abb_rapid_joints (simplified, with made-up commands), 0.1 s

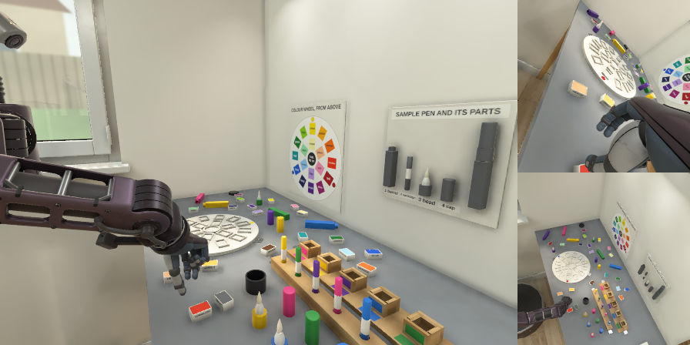R joints 86 106 -105 99 123 -49 -75, 326 -460 58, 8 -7 -99, 68 74 0, 32, tips 13 18 104, 20 62 105, 5 63 105, -8 34 55, -18 33 50. Torso joints 615. Base. Camera 168 -892 349, 60 78 -19, 79 -61 -1
MoveAbsJ [86.3,105.6,-105.3,98.7,123.4,-48.9,-74.6], v10, fine, tool0;
g_MoveTo 32.1;
Set_thumb [12.9,17.7,104.4];
Set_index [19.8,62.2,105.3];
Set_middle [5.2,62.6,105.0];
Set_ring [-8.5,33.7,55.3];
Set_little [-17.5,32.6,49.9];
Set_torso [614.9];
Set_base [0.0,0.0,0.0];

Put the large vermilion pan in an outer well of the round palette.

MoveAbsJ [88.3,102.8,-106.4,92.2,128.0,-56.5,-88.6], v300, fine, tool0;
g_MoveTo 35.9;
Set_thumb [12.2,14.7,104.4];
Set_index [19.8,63.7,105.2];
Set_middle [5.2,63.0,105.1];
Set_ring [-8.5,33.8,55.7];
Set_little [-17.6,32.5,49.5];
